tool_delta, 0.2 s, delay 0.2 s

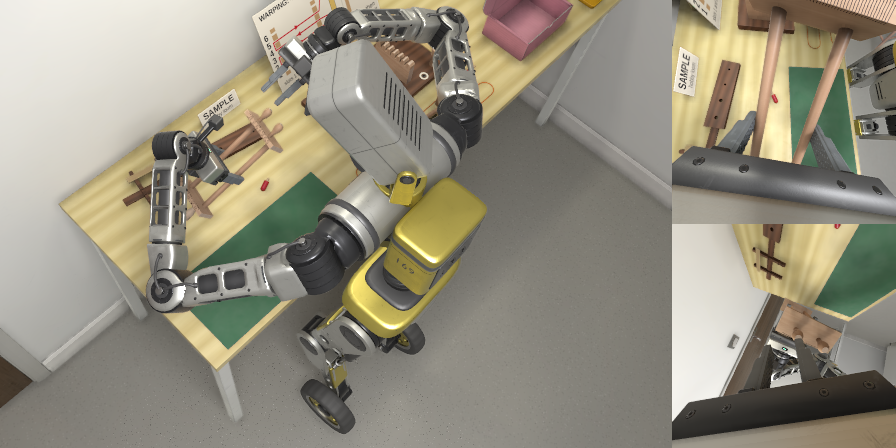R -61 1212 942, -69 57 -44, 72 52 -46, 30. L -159 1343 831, 47 83 31, 55 0 -84, 72. Base. Camera 1557, 6 89 46, 100 -6 0

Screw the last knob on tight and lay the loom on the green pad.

R528482450500500496520 L475555545503475491492 B500500500
